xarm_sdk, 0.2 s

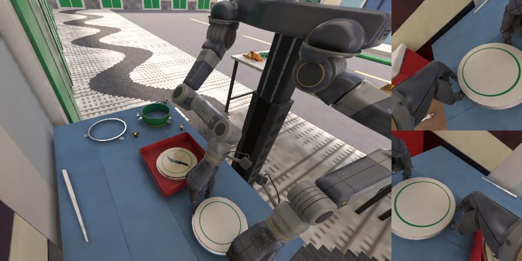R 420 203 36, -1 18 -98, 100 5 0, 15, tips 13 26 124, 15 70 125, 6 43 72, -10 40 64, -21 39 58. L 420 374 36, 0 -7 -100, -100 5 0, 16, tips 13 -25 124, 15 -68 125, 6 -43 74, -10 -40 66, -22 -39 60. Base. Camera 633 425 577, -45 -62 -64, -84 54 7
right.set_servo_cartesian([419.5, 202.6, 36.3, -179.9, -10.5, 92.8])
right.set_gripper_position(136)
right.move_thumb(13.0, 26.4, 124.0)
right.move_index(14.8, 70.2, 124.8)
right.move_middle(6.3, 43.4, 72.2)
right.move_ring(-9.6, 39.9, 64.4)
right.move_little(-21.4, 39.0, 58.1)
left.set_servo_cartesian([419.6, 374.0, 36.3, 180.0, -3.8, -92.8])
left.set_gripper_position(140)
left.move_thumb(13.2, -25.0, 124.3)
left.move_index(14.6, -68.5, 125.0)
left.move_middle(6.4, -43.2, 74.0)
left.move_ring(-9.5, -40.1, 65.7)
left.move_little(-21.7, -38.7, 59.8)
base.move(0.0, 0.0, 0.0)

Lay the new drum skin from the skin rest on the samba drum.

right.set_servo_cartesian([418.9, 204.6, 36.7, -179.9, -10.7, 93.1])
right.set_gripper_position(134)
right.move_thumb(15.8, 27.1, 124.3)
right.move_index(15.1, 69.9, 124.8)
right.move_middle(6.2, 43.4, 73.1)
right.move_ring(-9.8, 40.2, 64.8)
right.move_little(-20.6, 38.9, 58.4)
left.set_servo_cartesian([419.5, 370.8, 36.4, 180.0, -4.1, -93.0])
left.set_gripper_position(137)
left.move_thumb(16.0, -25.0, 124.3)
left.move_index(15.5, -68.5, 126.0)
left.move_middle(6.3, -43.3, 74.3)
left.move_ring(-9.5, -40.1, 65.8)
left.move_little(-21.5, -38.6, 59.8)
base.move(0.0, -0.1, 0.0)
